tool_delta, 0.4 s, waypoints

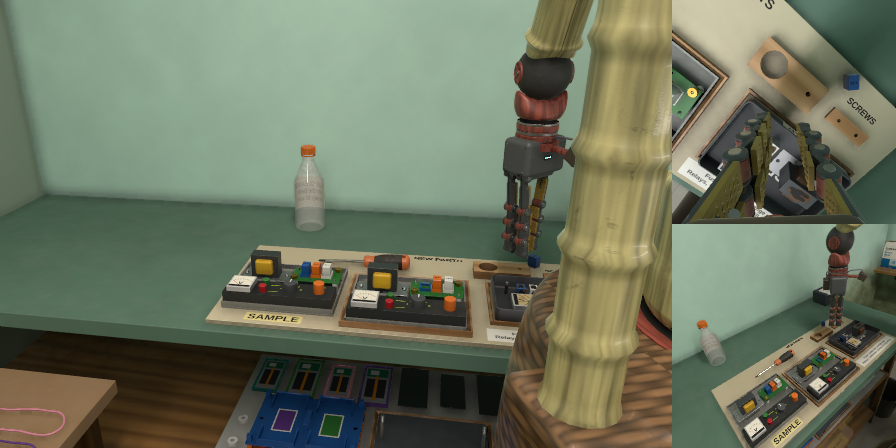R 315 397 907, 0 100 0, 84 0 54, 25. Base. Camera 1375, 0 37 93, 100 1 0

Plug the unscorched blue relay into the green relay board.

R521542489501500597500 B500500500
